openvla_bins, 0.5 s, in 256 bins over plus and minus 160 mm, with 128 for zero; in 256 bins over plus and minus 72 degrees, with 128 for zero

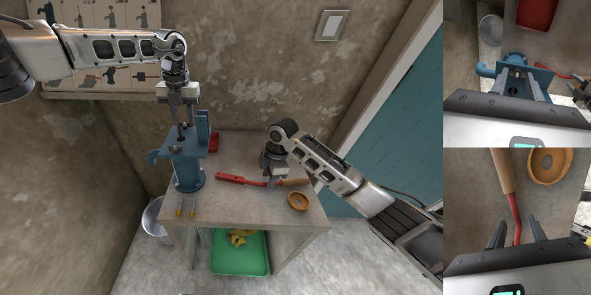R 165 113 556, 1 75 66, 9 66 -75, 44. L -120 -81 503, 0 75 66, 100 5 -6, 37. Base. Head 3 41. Camera 494, 0 -75 -66

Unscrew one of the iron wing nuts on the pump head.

128 128 128 128 128 128 103 128 128 128 128 78 84 1 128 128 128 128 128
